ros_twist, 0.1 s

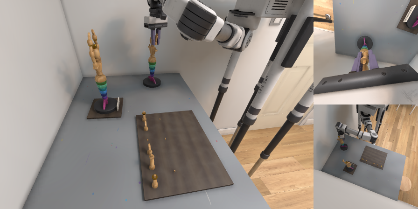R 603 -132 279, 0 -1 -100, 86 51 0, 18. Base. Camera 679 697 495, -9 -79 -60, -100 9 3

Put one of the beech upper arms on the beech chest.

twist: {linear: {x: -0.007, y: -0.051, z: 0.015}, angular: {x: -0.01, y: -0.01, z: -0.24}}
gripper: {position: 0.010}
cmd_vel: {linear: {x: 0.000, y: 0.000}, angular: {z: 0.00}}
